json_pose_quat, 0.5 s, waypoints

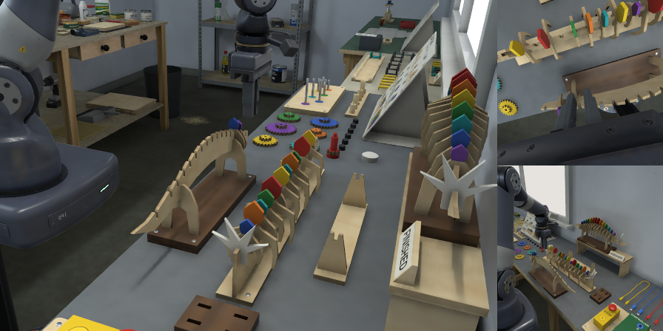R 413 268 194, 0 0 -100, 0 -100 0, 15. Base. Camera 721 -600 491, -30 86 -42, 94 35 4
{"arm": {"position": [0.413, 0.268, 0.194], "rotation": [0.001, -1.000, -0.002, 0.000], "gripper": 0.015}, "base": [0.000, 0.000, 0.000]}

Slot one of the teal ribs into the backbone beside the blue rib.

{"arm": {"position": [0.517, 0.190, 0.154], "rotation": [0.000, -1.000, -0.002, -0.002]}}
